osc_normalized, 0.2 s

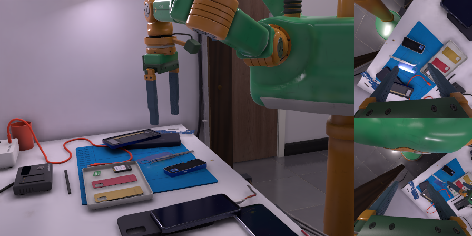R 226 29 1046, 0 0 -100, 0 100 0, 80. L 265 278 888, 0 0 -100, 0 100 0, 80. Camera -177 1004 1106, 48 -84 -26, -88 -48 -5

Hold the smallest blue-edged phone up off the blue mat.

[-0.001, 0.014, -0.015, 0.010, 0.018, -0.049, -1.00, -0.004, 0.005, -0.006, -0.011, 0.015, 0.035, -1.00]
